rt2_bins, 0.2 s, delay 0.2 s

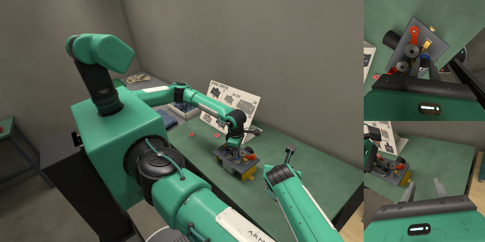R 490 -302 219, 63 39 -67, 52 -85 -1, 50. L 502 -67 135, 0 0 -100, -90 -44 0, 24. Base. Camera -4 -575 851, 37 74 -56, 82 -54 -18

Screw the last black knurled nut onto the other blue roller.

0 128 128 128 128 128 128 139 128 129 128 128 127 44 223 128 128 128
